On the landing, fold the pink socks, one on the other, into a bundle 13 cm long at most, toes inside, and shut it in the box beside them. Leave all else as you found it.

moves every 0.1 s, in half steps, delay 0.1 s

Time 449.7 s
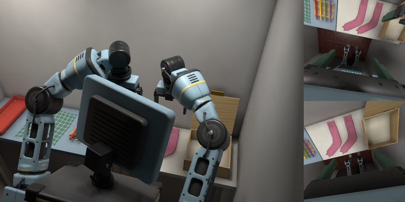C540 R520694470500600501596500471110e550664403 L475668447500600500596500471110e408651434

hold
B501501499
B502505497
B504509494
B506514491
B508519488
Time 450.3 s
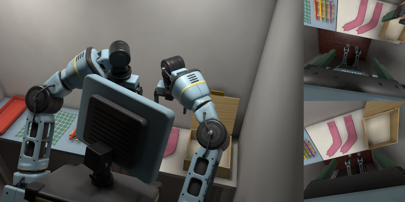C540 R519694471500600501595501470110e549664404 L475668448500600500596500470110e408651436

B510523486
B512526484
B514529481
B516532479
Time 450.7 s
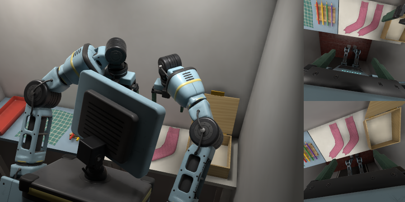C540 R517694475500600501594500467110e544664407 L471668453500600500594500467110e404651444

B516534478
B517536477
B517537477
B518537476
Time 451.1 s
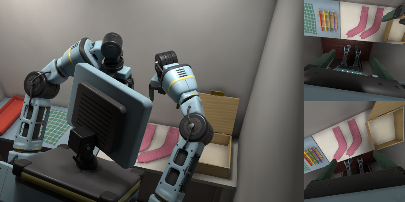C540 R513694481500600501592500460110e536664411 L467668463500600500592500460110e399651458

B518537476
B517537476
B516535477
B516533479
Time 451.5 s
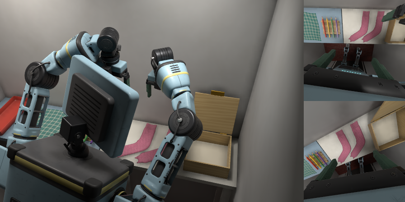C540 R510694490500600501588500453110e526664419 L462669475500600500588500453110e393651477

B515531480
B513529482
B511525484
B510521487
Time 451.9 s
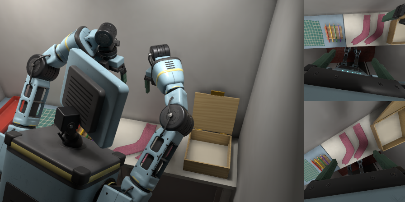C540 R508694495500600501586500449110e521664423 L459669483500600500586500449110e391651487

B508517489
B506513492
B503508495
hold
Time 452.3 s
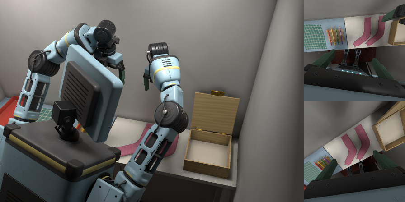C540 R507694499500600501584500446110e517664426 L457669489500600500584500446110e390651495

hold
hold
hold
hold
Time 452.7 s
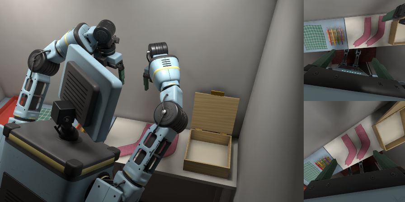C540 R507694499500600501584500445110e517664426 L457668488500600500584500445110e389651495

hold
hold
R505514496504496498492 L507520490500490500494
R511528496508492496480 L513544482500480500484
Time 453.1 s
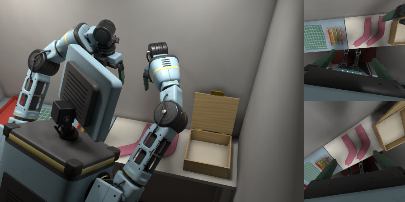C540 R506694499500600501584500446109e518664425 L457669488500600500584500446110e389651495

R515540494511488496500 L516562475500472500500
R516548492512486494486 L520570470500468500490e507522520
R517554490515484494500 L522576467500466500500e516528522
R519556492516484495486 L525580466500464500489e522534524
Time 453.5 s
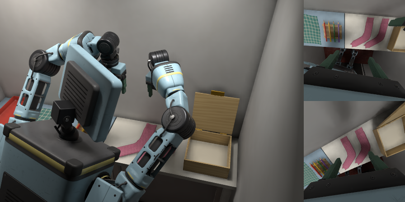C540 R509704497504599510589501454076e527668418 L461683483500600500594500465084e391655499

R520558490515484494500e549538465 L524578468500464500500e521528518
R519558492515484494486e552554471 L522578467498464499490e522528514
R519560494515484494500 L522578467498464499500e524528511
R518562496515484494491 L522578467500464500490e532538514
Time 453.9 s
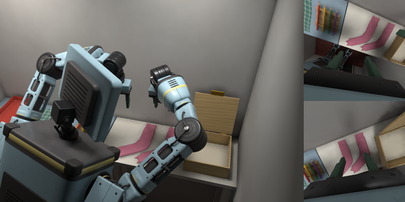C540 R513715496507598520593501463049e535674413 L466698477500600500599500488063e394660502

R518564499514486495500 L522578467500464500500e534534508
R519566504511488496496 L524580465500466500491
R518566513508492496500 L525584466500466500500
R514566518506494499500 L528590469500470500496
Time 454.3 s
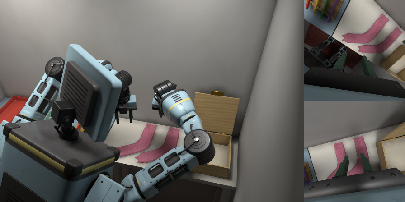C540 R518728496508595531596500474036e542683408 L471715469500600500599500515044e401667503

R513566522503498500500 L531594476498476499500
R514562525 L533594480498484499500e540534493
R511556526 L534592485e540534490
R509550522 L533588490501498498500
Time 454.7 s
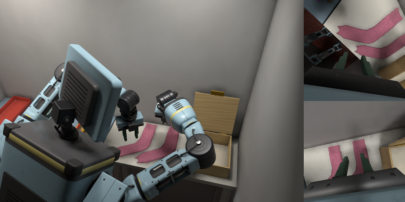C540 R521744501508594533597500476036e543691411 L478737463500600500594500533040e412675501

R507540518 L529574492
R506530515 L522556494
R504516508 L511530498
R500506503 L503510500
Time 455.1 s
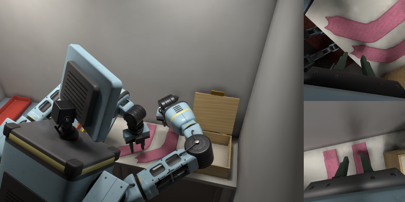C540 R522752505508594533597500476036e543695414 L484752462500600500594500534040e418682500

hold
hold
R502524511500498500500 L501526498
R503546520 L502552497
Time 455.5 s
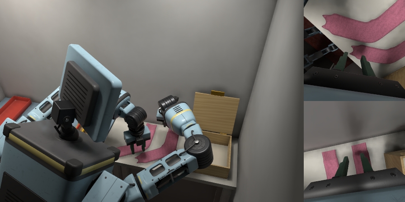C540 R522752505508594533597500476036e543695414 L484752462500600500594499534040e418682500

R504552518 L502558497499498502500
R503542512e496514512 L500548500e511520498
R502536504 L500538497e506512499
R499528502 L498530499
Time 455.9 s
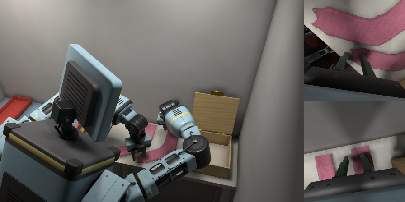C540 R523763509508594533597500477036e541700418 L484765461500600500594500535040e421688500

R500518500 L500518500
hold
hold
R500508500499500502464 L500508500499500502460
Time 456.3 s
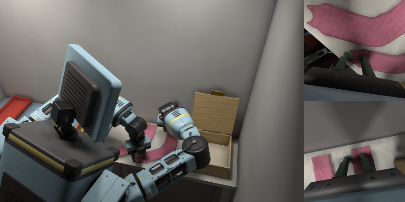C540 R523765509508594534597500476036e541701418 L484766461501600500594499535040e421689500

hold
hold
R498508499
hold
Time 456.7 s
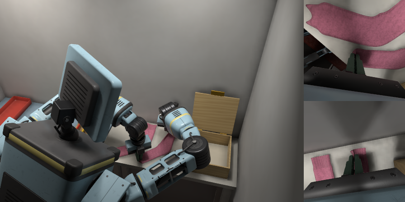C540 R523765509508594533597500476003e541701418 L485766461501600500594499535002e421689500

L497508500
R496498499 L493498502
R489480502 L488480503
R486464505 L485464504
R485456504 L486458502
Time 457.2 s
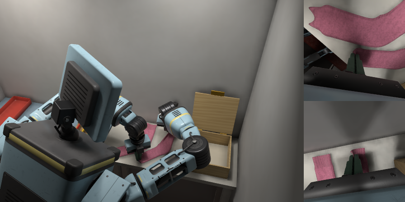C540 R522762509508594533597500477003e541699418 L483763462500600500594500535002e419687502

R490466503 L490466503
hold
R500498500
hold
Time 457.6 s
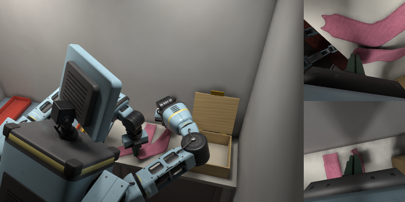C540 R520757510508594533597500477003e540697419 L481758462500600500594500535002e417684502

R500500500
hold
R497498500 L496496502
R482486504500502500500 L478486509500502500500
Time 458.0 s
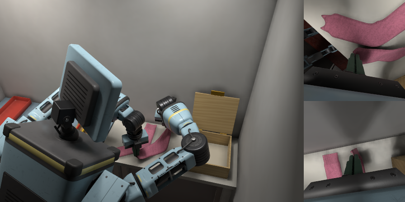C540 R520757510508594533597500477003e540697419 L481758462500600500594500535002e417685502

R464472508 L460474517500504500500e462474521
R447466510501504498500 L442468524500504500500
R440472513 L435474526500504500500
R442498514500504500500 L435494523
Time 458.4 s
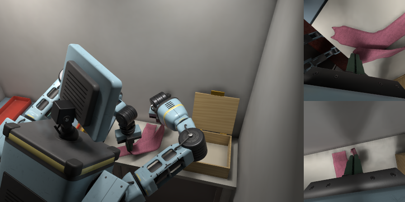C540 R510751512509594534597500474003e537693423 L470752467501600500595499532002e406679508

R450520513 L442516521499502502500
R457538510e480508530 L451536515
R462544511e482512527 L456544512
R466542509e484516525 L463544509
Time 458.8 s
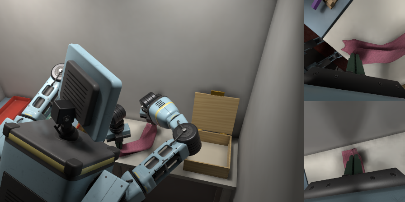C540 R500757514509594533596500473003e532694429 L459758470500600500595500531002e398681514

R474534508500500500533e486512519 L468536509500500500540
R485518504e492506511 L482520504500500500540e492502504
Re498500503 L494504501502500501540
L503498500502500501534
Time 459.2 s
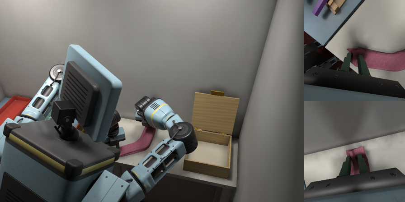C540 R496761515509594533596500473028e530696432 L455763472500600500595500531029e396683516

L500502500500500500500
hold
L500500500
hold
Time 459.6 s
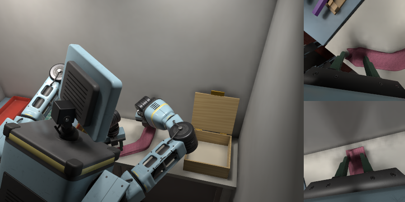C540 R496762515509594533596500473036e530696432 L455763472500600500595500531055e396682515

hold
hold
R500496500500502500503 L500502500
R502480491496508502500 L496514499
R504460481490516503504 L493522500
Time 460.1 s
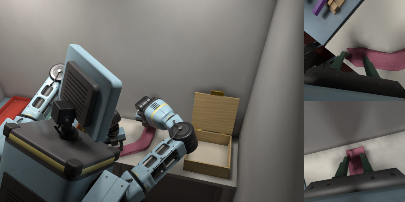C540 R496761515509594533596500473037e530696432 L455763472500600500595500531055e396682515

R512446471489526504500 L494518498
R518444463488532506500 L496506499499500502460
R531456458490534507500 L490506497500500503460
R543470457491536508503 L484506495500500503460
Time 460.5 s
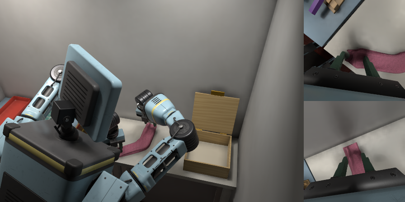C540 R499750508511597523589501454041e532689428 L454766471501600500595499531044e396683516

R549480455491536508500 L480506493499500502463
R552482454491536508500 L479506494
R552482454494536508500 L481506496
R551482456494536508503 L485506496
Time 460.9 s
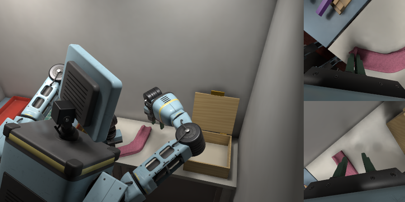C540 R509746499510598515575502434044e536688421 L451766470501600500595499531004e394683516

R551484456493534510500e520492460
R551484456491534508500e517490460 L497504500
R552482454492536507500 L503498500
R552484454492536507500 L509488502500498503500
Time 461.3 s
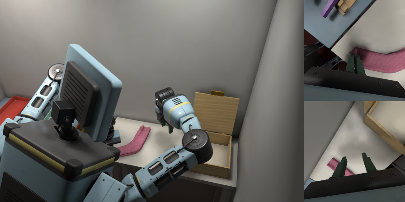C540 R520742490507599509555503417047e541686412 L449766470501600500595499531004e393683517

R551482456494534508500 L518476503500494500500
R549484459494534508503 L523466502500492500500
R540486467495528506500 L525464504500492500500
R529490474495520506500 L520468503500492500500
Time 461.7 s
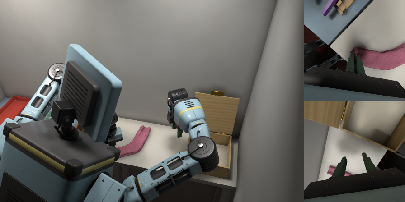C540 R531738480503600503532502405050e545687403 L452761470500600500594500534004e394681516

R515494486496510502500 L510480503
L504492501
Le501492496
R500500500500500500500
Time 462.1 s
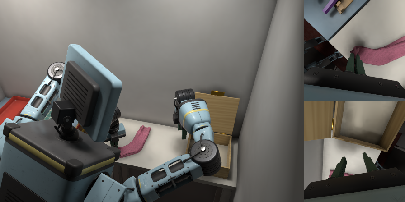C540 R535737477500600500522500403050e546687401 L455756471500600500593500538004e395679515

L500500500
hold
L502500501499498502500
L515496506498492503500
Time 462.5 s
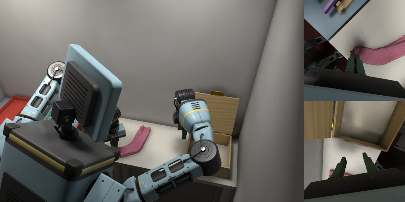C540 R535737477500600500522500403050e546687401 L455756471500600500593500538004e395679514

L530490510498484506500
L540486513497480508500
L544484515497478508500
L541488519498476506500
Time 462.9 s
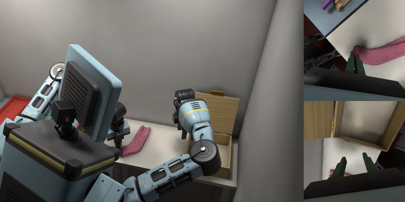C540 R535737477500600500522500403050e546687401 L461755473496600498589505546004e399679513

L537494521498476506500
L535498524496476505500
L532502527496478505500
L531506528498478503500
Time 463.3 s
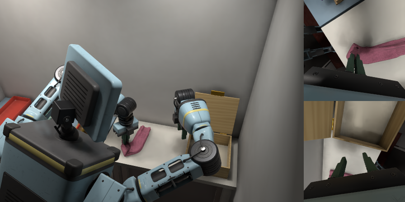C540 R535737477500600500522500403050e546687401 L470753478492599493577510562004e405682511

L530510530498476503500
L531518536498476503500e518518496
L533524540498476503500e522520494
R500502500 L531528536498480503500e519522494
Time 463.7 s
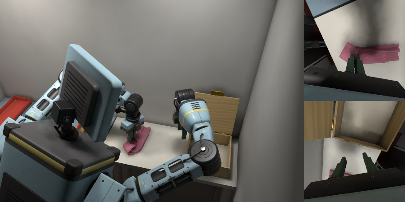C540 R535737477500600500522500403050e546687401 L476755484490599490567514573004e408685510

L524530531499486502540
L514518518500494500540
L505506506500498500540
L502500501501500498527
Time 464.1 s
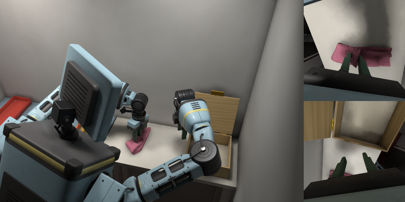C540 R535737477500600500522500403050e546687401 L481760490490599488559516579036e412690509

hold
L500500500500500500500
L500500503500500500494
L509502512506500495500
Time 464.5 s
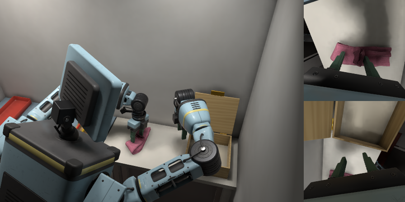C540 R535737477500600500522500403050e546687401 L481760490490599488559516579056e411690509

L516504525512500491488
L522504537513500490500
L525500546513500490496
L516486545510502493500
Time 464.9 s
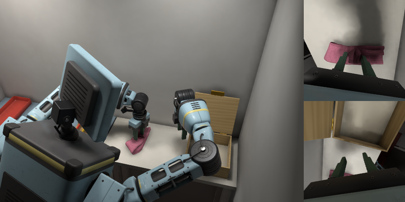C540 R535737477500600500522500403050e546687401 L484761495495600494559507580042e412690509

R496500502500502500500 L498466536506504495508
R479506514500508500500 L465446516504506495500e456458515
R456514529500516500503e485492534 L435436496501510498512e437446520
R435524543500522500500e477492550 L414442485500512500500e419448524
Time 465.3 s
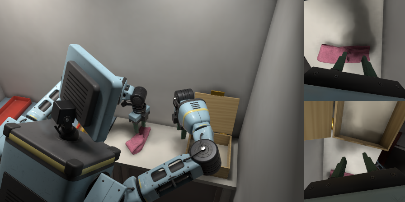C540 R532738479500600500518500402050e544686404 L481753502500600500562500578053e403682512

R420526553500526500500 L406452479500514500512e416456522
R418530556500530500500 L401456475499516502500
R418530556502530501500 L400458473499516502512
R415530556502528501500 L400458473499516502500
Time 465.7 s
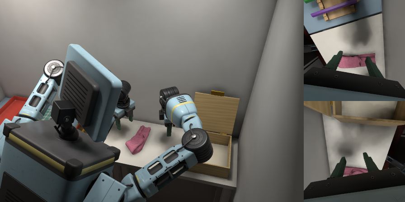C540 R517743488500600500501500400053e539686415 L464743498500600501569499572070e389675515

R415528556500528500503 L401458475499516502511
R418528556500530500500e447502567 L402458477499514502500
R423528552502528501500 L407460477499514502507e417508510
R436522542503522500500 L421466478499512502500e434530518
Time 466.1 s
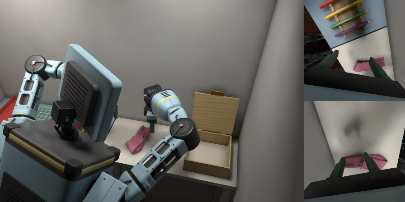C540 R499749500500600500479500402056e529687430 L443734493501600500577499564093e369671517

R450516533501516498500 L441476485499508502500e452528514
R474508518500510500500 L468488493
L488496496
R503500500
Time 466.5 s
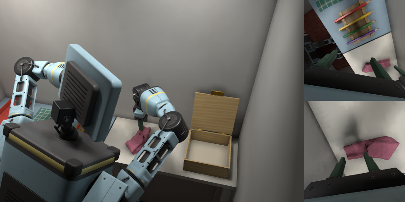C540 R488753508500600500466500406056e521688438 L430729490500600500581499559100e358675519

hold
R500504503
R503522510497500500500
R507542518493502502500 L500502500500502500500
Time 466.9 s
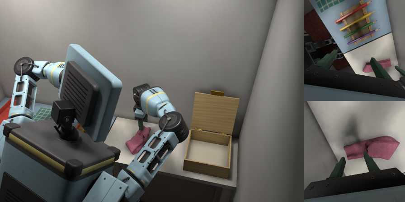C540 R489753508500600500466500406056e521688438 L430728489500600500581500559100e358675519

R507548518
R504542511497500500500
R502534504
R499528502
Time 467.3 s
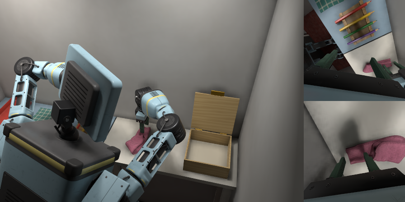C540 R490762511499600496466496406056e519695442 L430729490500600500581500558100e358675519

R500516500
R500506500
hold
hold
R500506500500500500460
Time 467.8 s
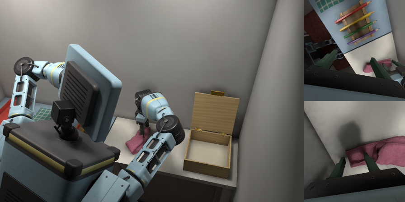C540 R490765511499600496466496406056e519697443 L430729489500600500581500558100e358675519

R500506500500500500460
R500504500500500500460
R502506501500500500490
R502506501500500500490 L502500501
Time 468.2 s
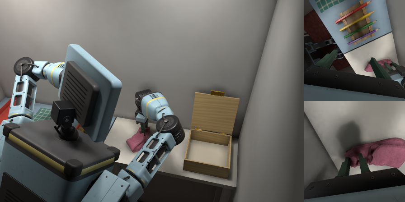C540 R490765511498600496466495406019e519697443 L430729489500600500581500558100e358675519

R500506500500500500490
R498506499501500498490
R500506500503500500493
R500506500500500500493
